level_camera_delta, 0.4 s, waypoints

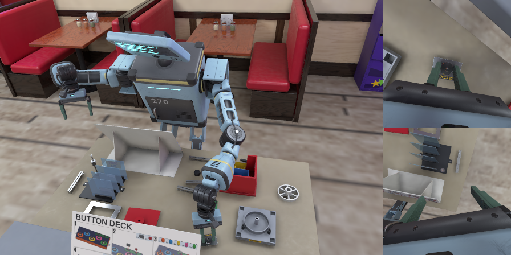R -581 728 1154, 3 98 -17, -98 0 -19, 110. L 19 1043 677, 4 97 -26, -99 0 -14, 31. Base. Camera 1074, -3 58 81, 100 5 0

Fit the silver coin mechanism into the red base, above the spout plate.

R500500499499499500500 L500500500500501500471 B500500500
